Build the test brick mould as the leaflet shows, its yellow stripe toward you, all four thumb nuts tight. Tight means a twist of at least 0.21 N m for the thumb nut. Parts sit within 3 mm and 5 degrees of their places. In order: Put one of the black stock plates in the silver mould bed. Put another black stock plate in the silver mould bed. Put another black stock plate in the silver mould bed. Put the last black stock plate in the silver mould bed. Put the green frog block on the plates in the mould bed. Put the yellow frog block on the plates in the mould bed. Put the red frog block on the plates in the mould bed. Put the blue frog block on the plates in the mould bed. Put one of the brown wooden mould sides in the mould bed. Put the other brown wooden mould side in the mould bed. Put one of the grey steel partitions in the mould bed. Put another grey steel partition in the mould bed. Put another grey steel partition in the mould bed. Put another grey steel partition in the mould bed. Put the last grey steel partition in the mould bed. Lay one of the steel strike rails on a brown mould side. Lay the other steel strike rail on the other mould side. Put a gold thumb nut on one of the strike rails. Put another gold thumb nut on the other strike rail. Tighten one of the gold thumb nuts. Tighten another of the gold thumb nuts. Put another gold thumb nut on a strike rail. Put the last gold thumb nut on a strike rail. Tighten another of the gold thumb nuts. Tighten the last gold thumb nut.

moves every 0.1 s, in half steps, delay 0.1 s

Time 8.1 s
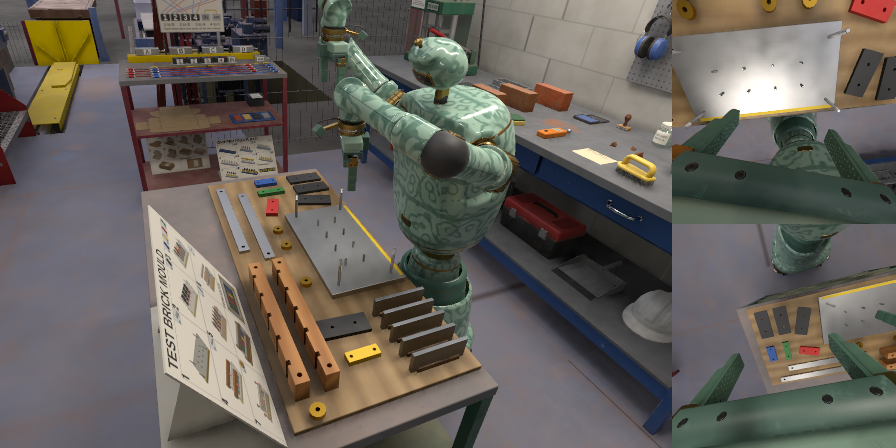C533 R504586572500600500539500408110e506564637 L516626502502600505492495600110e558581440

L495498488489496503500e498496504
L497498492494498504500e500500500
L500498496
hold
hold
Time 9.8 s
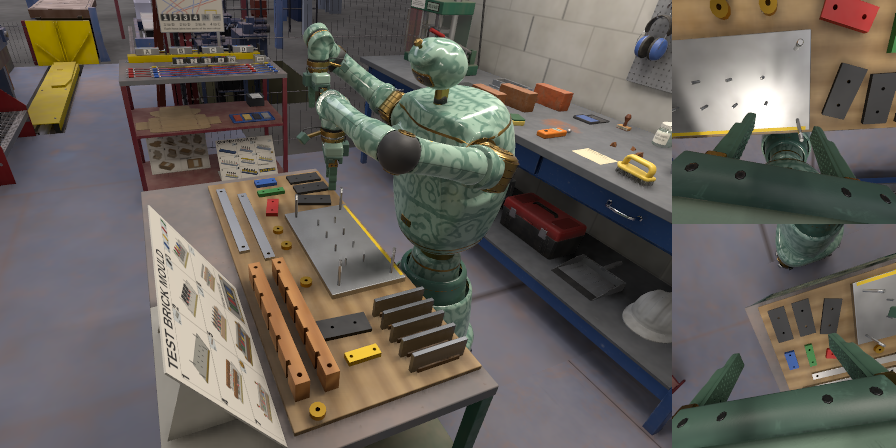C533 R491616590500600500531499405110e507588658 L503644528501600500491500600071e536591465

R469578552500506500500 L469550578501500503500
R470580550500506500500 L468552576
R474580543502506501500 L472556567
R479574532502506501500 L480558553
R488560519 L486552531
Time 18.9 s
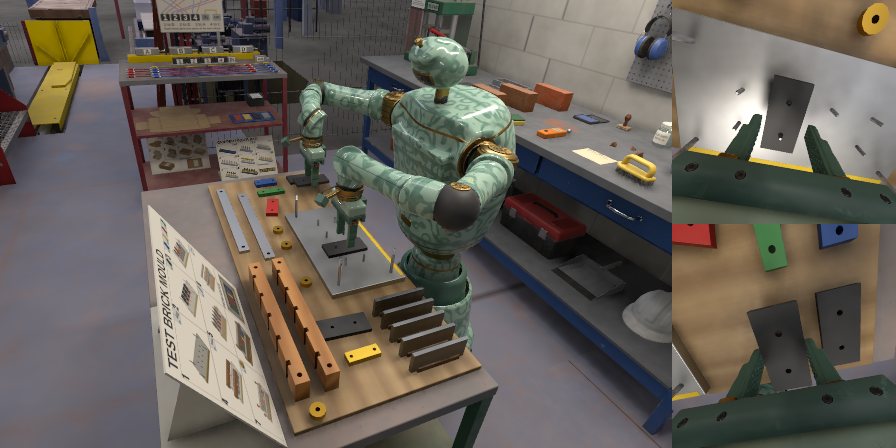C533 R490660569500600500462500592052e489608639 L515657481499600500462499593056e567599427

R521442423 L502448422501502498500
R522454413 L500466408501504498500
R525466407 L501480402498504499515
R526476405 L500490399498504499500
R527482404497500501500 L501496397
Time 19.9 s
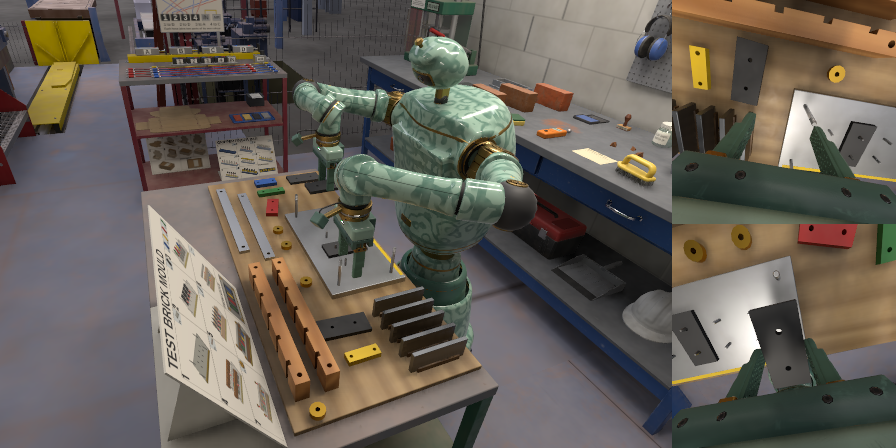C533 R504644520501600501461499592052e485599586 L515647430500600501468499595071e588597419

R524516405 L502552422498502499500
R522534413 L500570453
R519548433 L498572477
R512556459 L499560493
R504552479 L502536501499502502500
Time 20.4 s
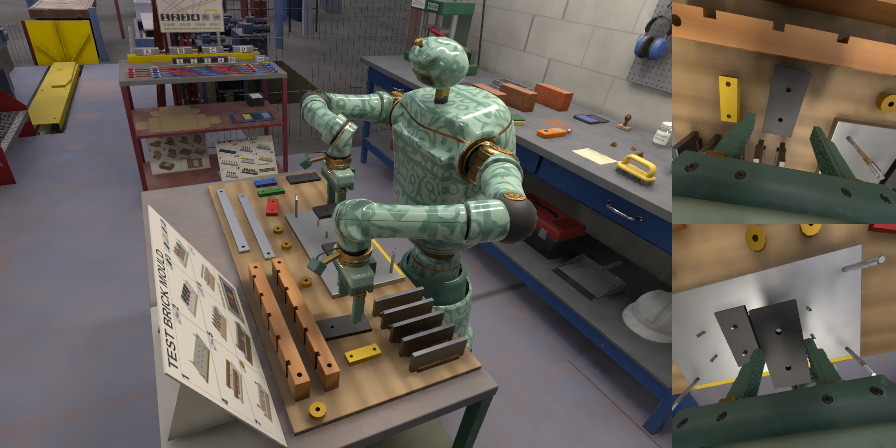C533 R510652498501600501461500592052e492604567 L516663415501600501469500595071e588604418

R500540496499500502500
R502524501 L501500503
hold
hold
hold
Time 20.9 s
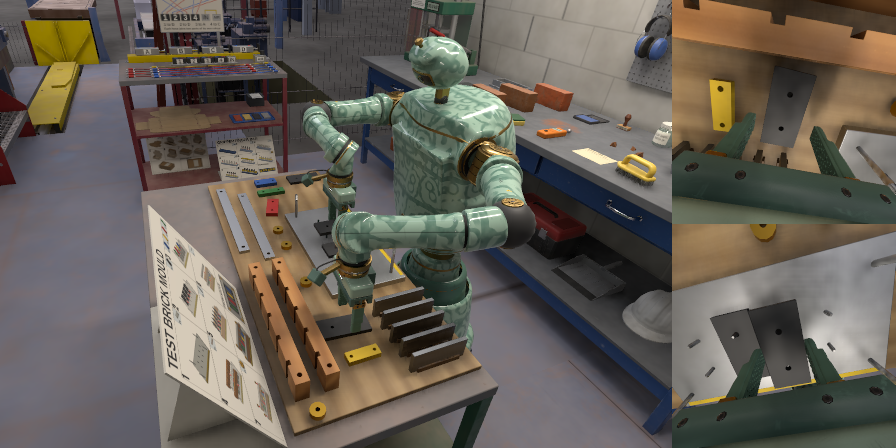C533 R511660496500600500461500592052e492607566 L516666415500600500469500595071e588605418

hold
hold
R498500504
hold
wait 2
R503504499 L494514499
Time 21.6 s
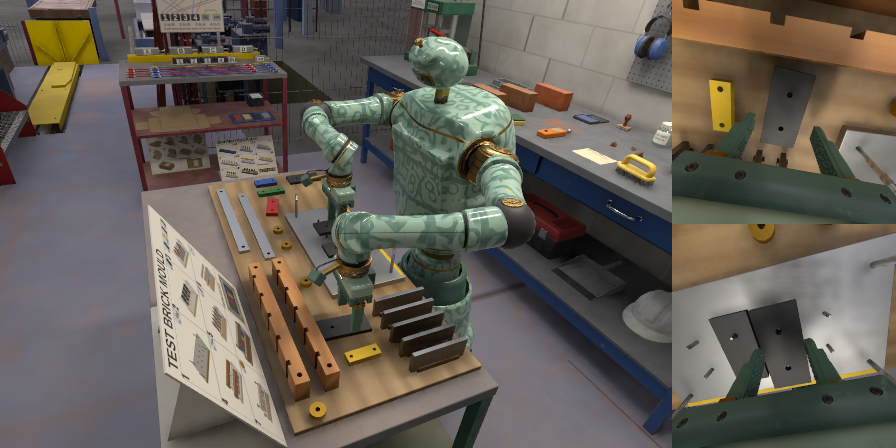C533 R510660496500600500461500592052e492607566 L516666415500600500469500595071e588605418

R504510500 L487530495
R502514501 L488534496
R501514503 L496526500
R501518503 L502514501
R502522501
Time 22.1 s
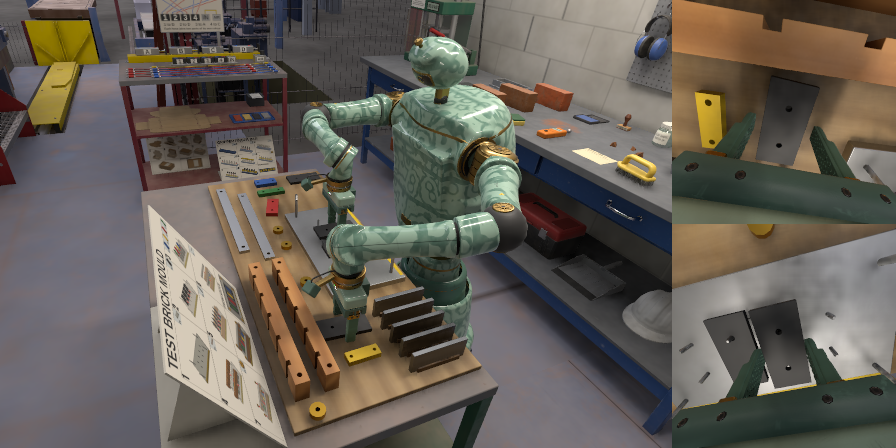C533 R511664496500600500461500592052e492610566 L513673415500600500470500595071e586608418

R502520501
R502514501
hold
hold
hold
L500498500500500500474
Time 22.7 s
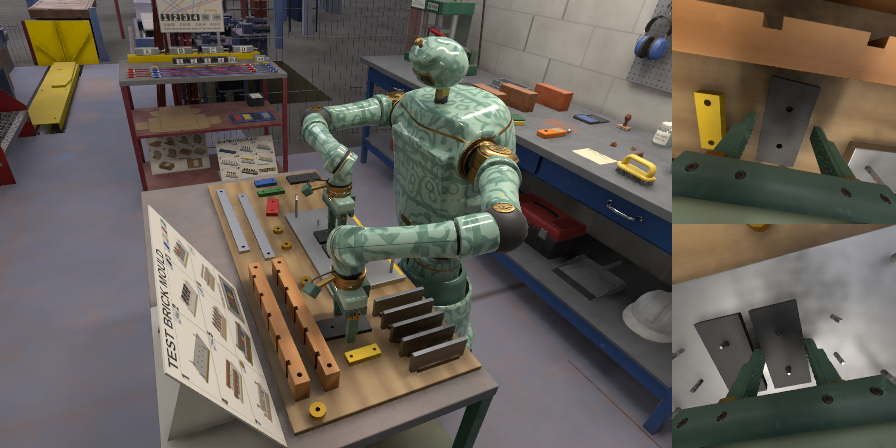C533 R511667496500600500461500592052e492612566 L513673415500600500469500595071e586608418

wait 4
L502500501500500500492
hold
hold
R502502501500500500515
R502502501500500500504
R500492500 L502488501
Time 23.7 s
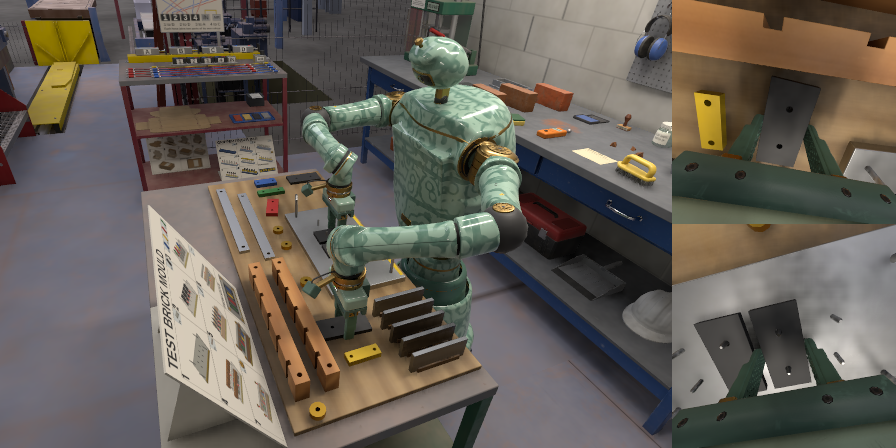C533 R511667497500600500462500592066e492612567 L513673415500600500469500595052e586608418

R502472496 L500470500
R499444506 L499442502
R495422518 L501414503
R489424539 L503402511
R481450571 L504402527
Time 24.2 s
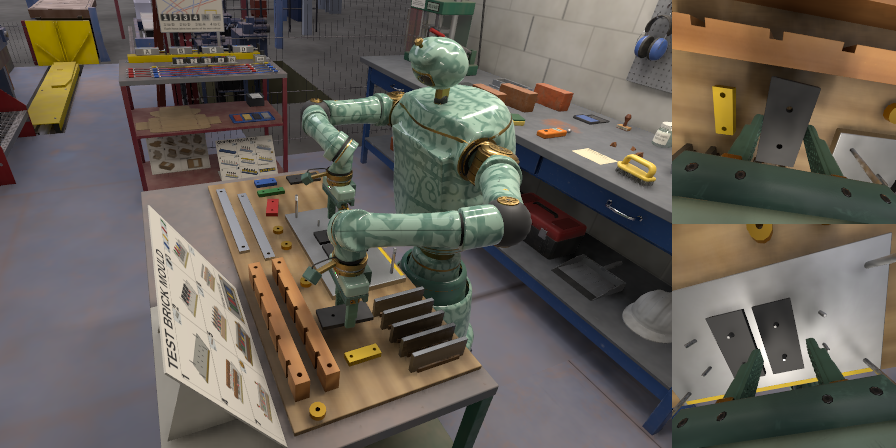C533 R510654499500600500461500592056e490603570 L514659415500600500469500595052e587601419

R473478596500500500515 L507418556498498499500
R468496605e465508603 L512444585498496499500
R470506606501500498500 L518472601501494498500
R470512606 L519490607503494499500e495490502
R470512606 L518498610503494499500
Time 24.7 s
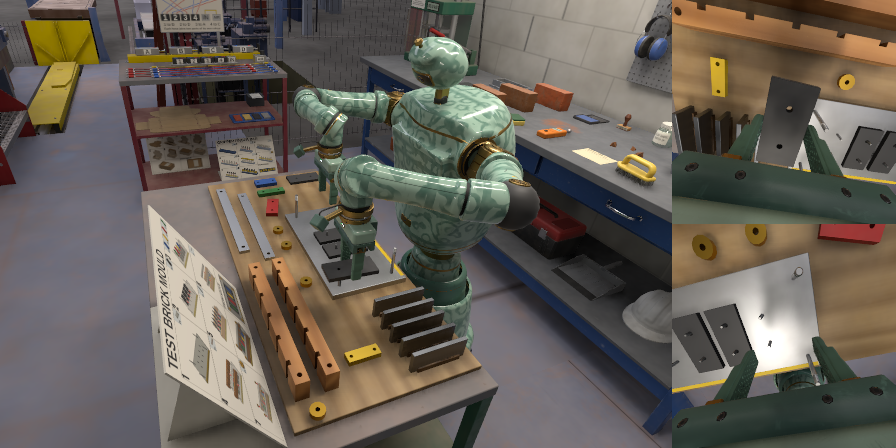C533 R502651524500600499461501592071e482603597 L517644434500600499466501594052e588595419

R471512609 L518504613
R470512606 L518516608500496500500
R470512606503500499500 L517530603500494500500
R470512606 L515546584
R470512606 L508560554503498499500
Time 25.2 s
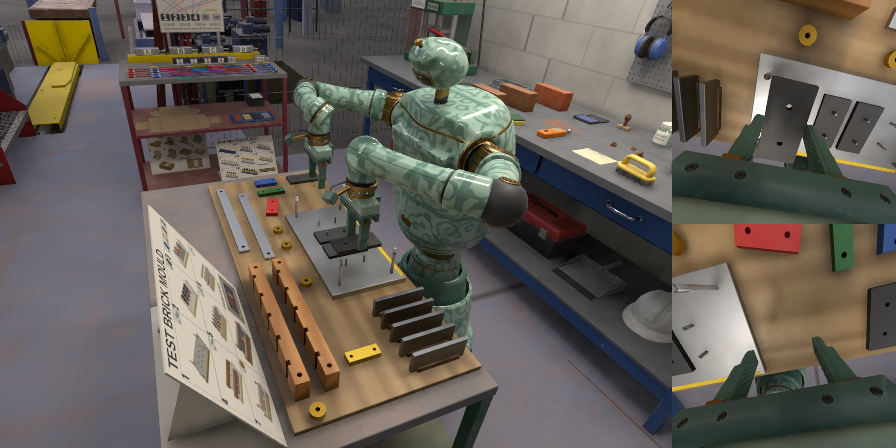C533 R493654553500600499461501592071e485605628 L521648462500600499462501592052e580597421

R470512606 L504560527
R470512606 L503546511
R471518604 L503526504
R474526599 L502510501
R481534576
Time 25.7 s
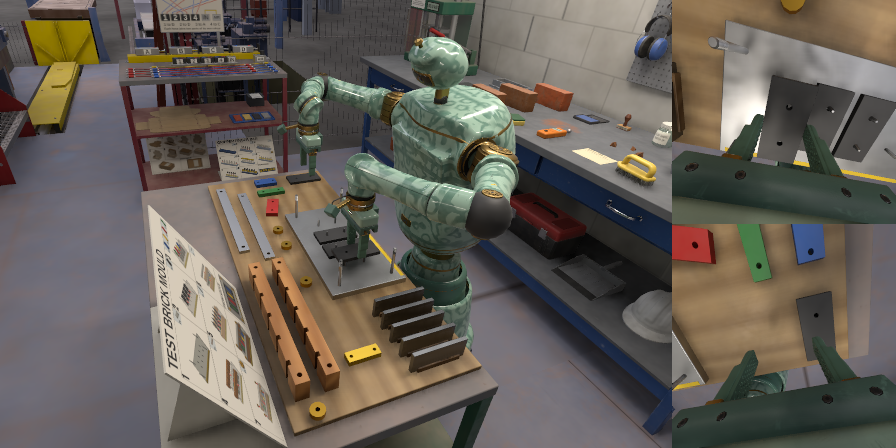C533 R485658580500600499461501592071e499608654 L522660468500600500461500592052e578603421

R490540546
R496532521
R499514506
hold
hold
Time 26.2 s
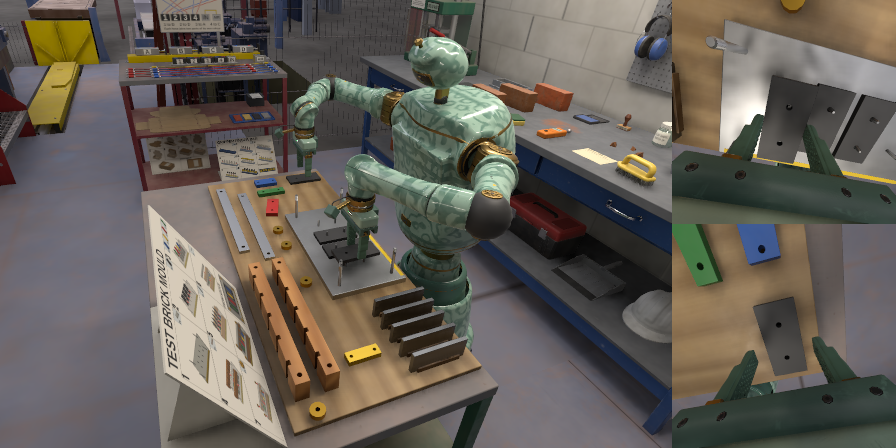C533 R483665589500600500461500592071e503610659 L522660467500600500461500592052e578603421

R501516498 L502502496499500502500
R501534498 L503508495
R501536498 L503512495
R500528500 L501514498
R502514501 L500520500
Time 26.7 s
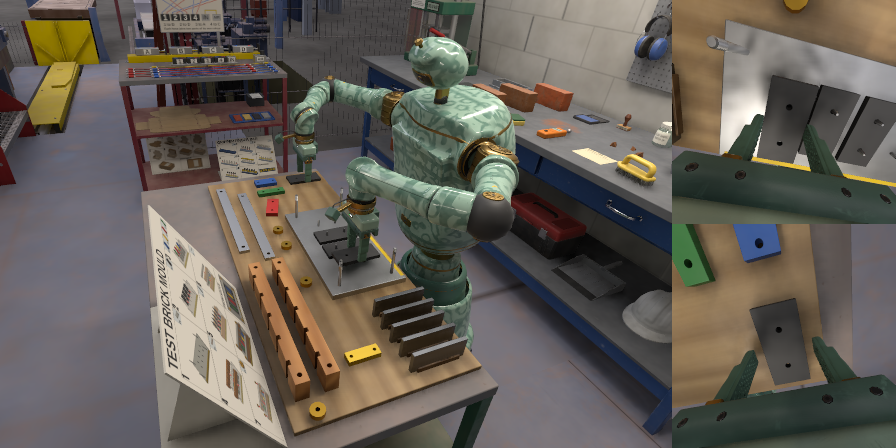C533 R482671588500600500461500592071e502613658 L522662467500600500461500592052e579604421

L502524501
L502520501
L502514501
L502508501
hold
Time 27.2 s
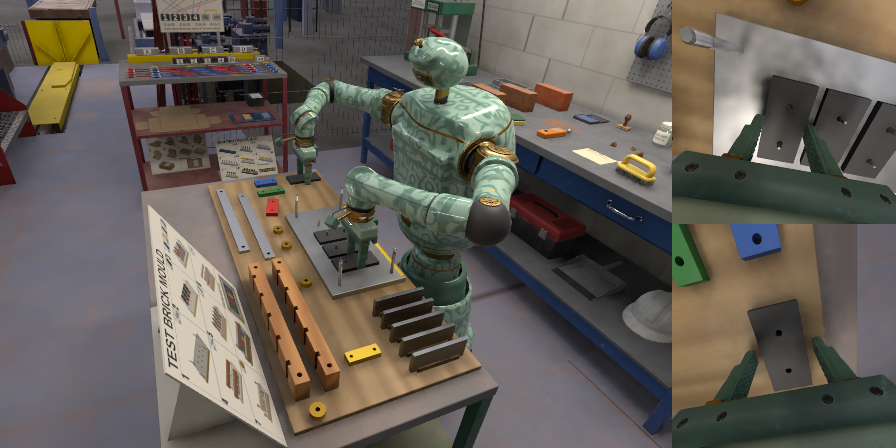C533 R483673588500600500461500592071e502613658 L522668467499600500461500592052e579606421

hold
R500500500500498500475
hold
hold
hold
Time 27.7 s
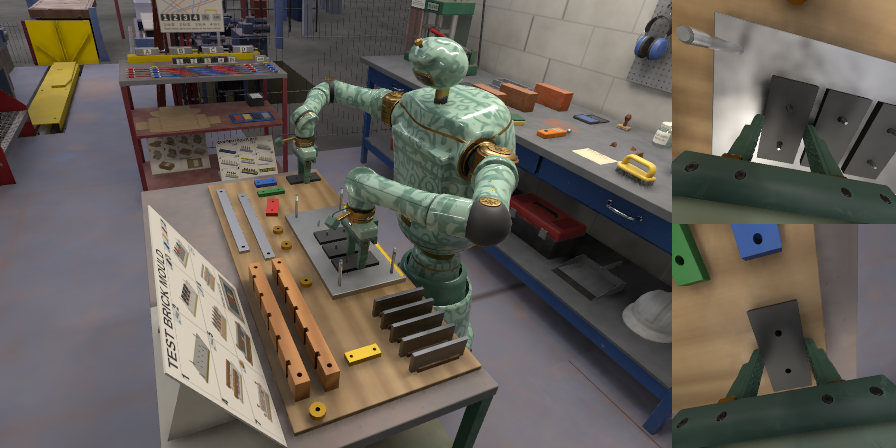C533 R483673589500600500461500592052e502613658 L522668467499600500461500592052e579606421

hold
R502500501500500500492
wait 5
R501500498
hold
hold
hold
R500500500 L503502499500500500514
L503502499500500500504
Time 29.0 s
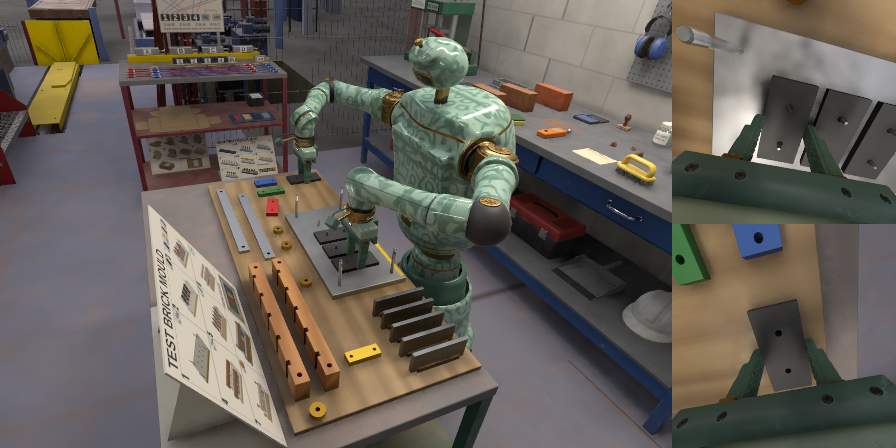C533 R483673588500600500461500592052e502613658 L522668466499600500461500592063e579606421

R500492500 L501492503
R500474500 L499472502
R503450490 L500444496
R508430475 L501422485
R512426455 L500426460
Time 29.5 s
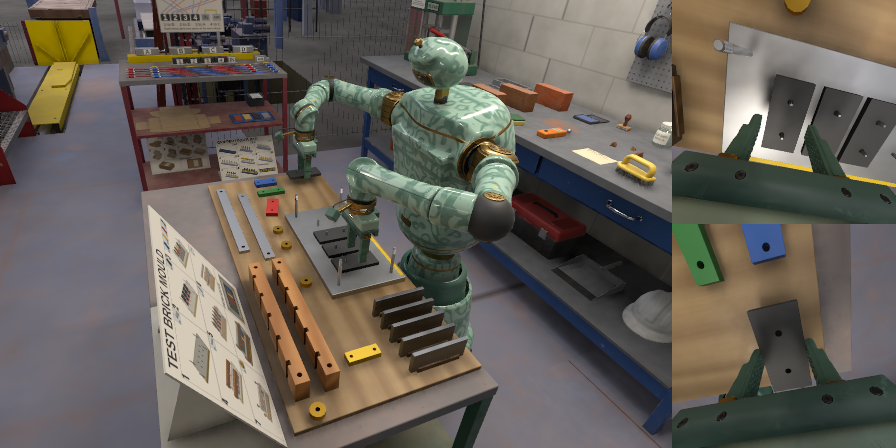C533 R483663586500600500460500592052e501610656 L522657465499600500461500592056e580601421

R520434431 L500448426
R523450415 L504476401501500498488
R526462405500502500500e450476414 L502494391
R524470405e456476410 L502508395
R527476404 L502520400
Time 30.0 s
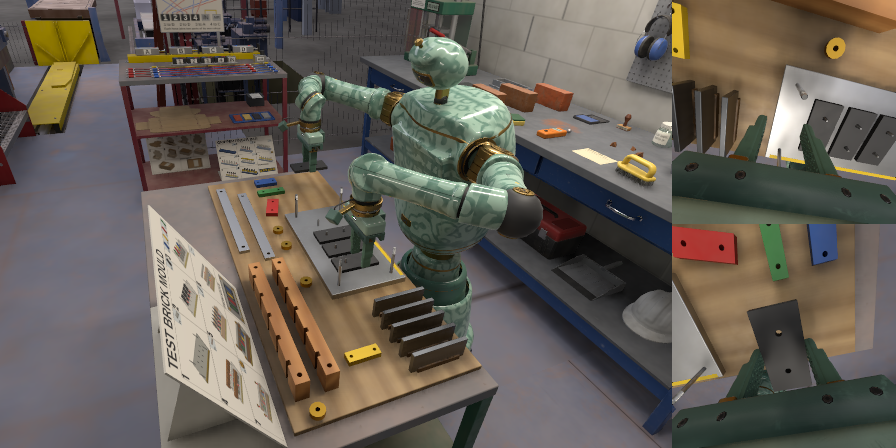C533 R489650564500600501461499592052e488603635 L522651440500600501461499592044e592599418

R528480402 L502530422
R528482402 L501536454
R528482402 L502532479
R526482401 L501514494
R526486401
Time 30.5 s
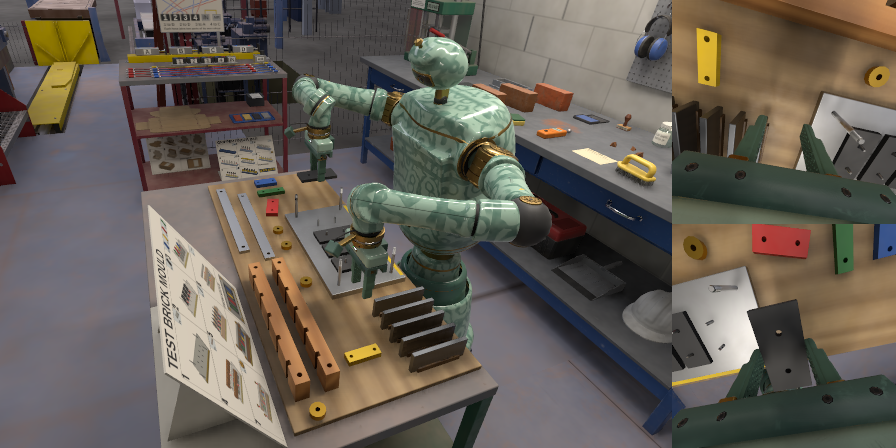C533 R497645537500600501461499592052e482599607 L522658428500600500461500592044e595603417

R528494402
R527510404
R523530411
R519548433
R510558463
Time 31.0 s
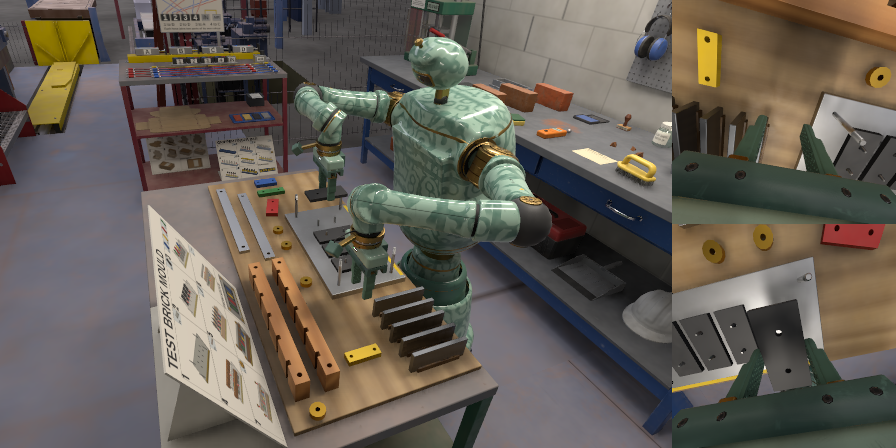C533 R504650513500600501461499592052e486601582 L522658428500600500461500592044e595603417

R503556486
R499542497
R501524503
R501510503
hold
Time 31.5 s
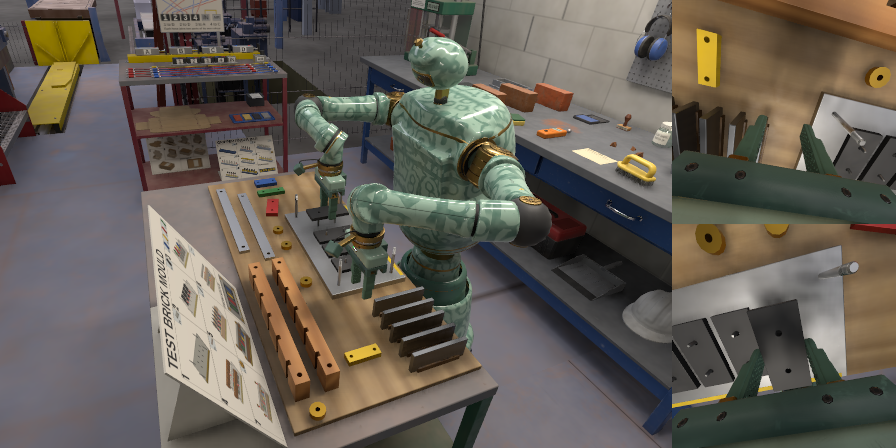C533 R505659511500600500461500592052e485607581 L522658428500600500461500592044e595603417

hold
hold
R499506502
R499512502500498500500
R501514503
R501512503
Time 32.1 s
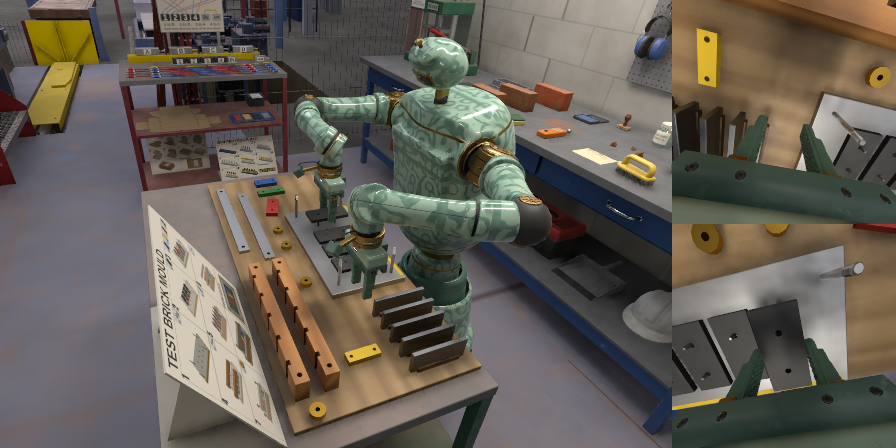C533 R504662511500600500460500592052e485609581 L522658428500600500461500592044e595603417

R502512501
R500514500
R500520500
R502524501
R501520503
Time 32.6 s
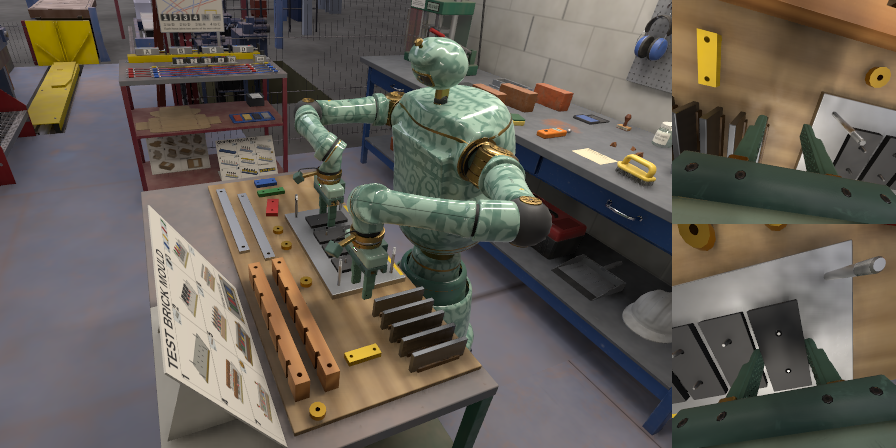C533 R504667511501600500461500592052e485612581 L522658428500600500461500592044e595603417

R502514501
R502506501
hold
hold
R502504501500500500515
R502504501500500500504
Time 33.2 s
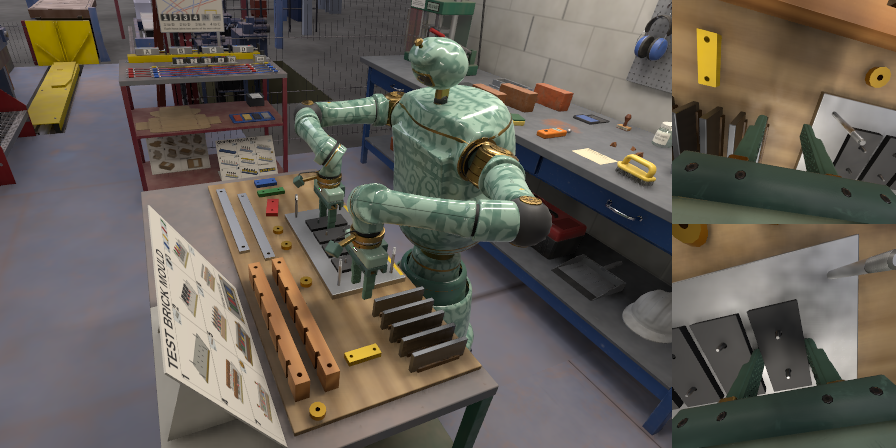C533 R504669511501600500461500592062e485613581 L522658428500600500461500592044e595603417

R501492498
R502474496
R499446502
R498420508
R486418527
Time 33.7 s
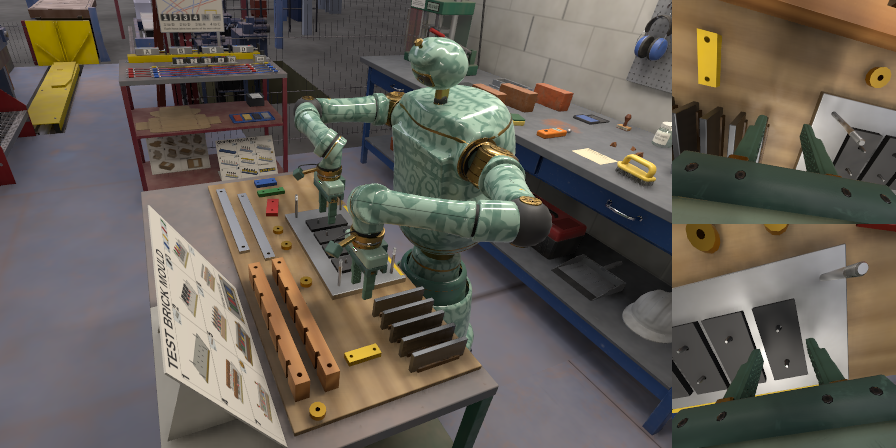C533 R504658512500600500460500592056e485606582 L522658428500600500461500592044e595603417

R467436555
R453466579
R446490592e486498596
R446504596502500501488e492508595
R446510596
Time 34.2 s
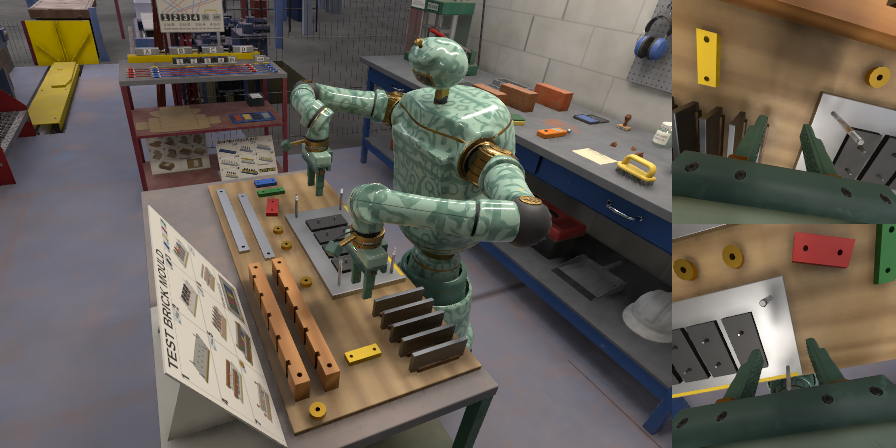C533 R492650532500600500460500592045e482601604 L522658428500600500461500592044e595603417

R447512594
R444512595501500498500
R444512595
R444512595
R447512594
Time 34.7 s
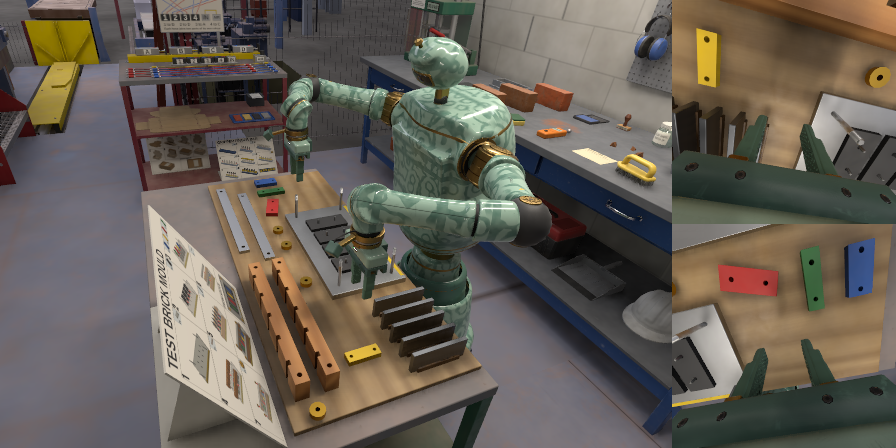C533 R476653557501600499460501592044e486603629 L522658428500600500461500592044e595603417

R447512594
R445512593
R445510593
R449516591
R452526585
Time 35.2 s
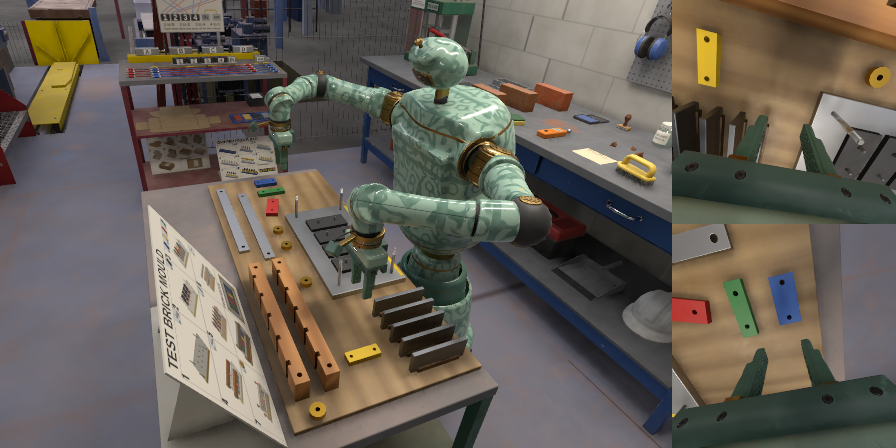C533 R461657582500600499460501592044e494605647 L522658428500600500461500592044e595603417

R463536567
R478538538
R491530518
hold
hold
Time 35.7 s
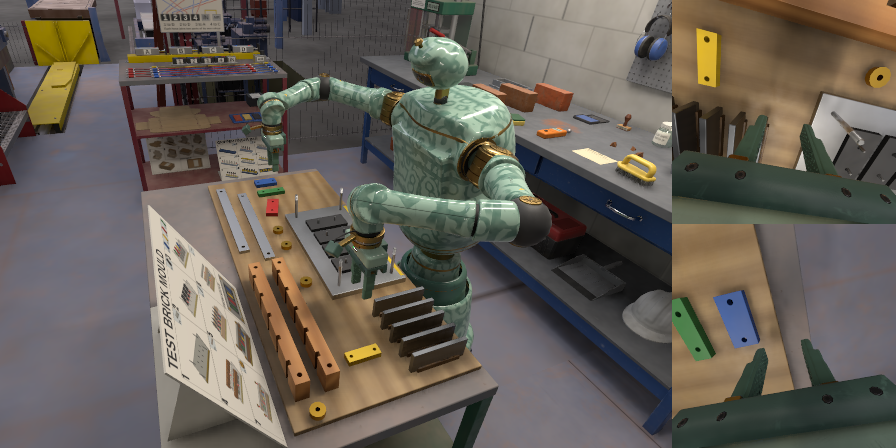C533 R455665592500600500460501592044e497608652 L522658428500600500461500592044e595603417

hold
hold
hold
R501498498
hold
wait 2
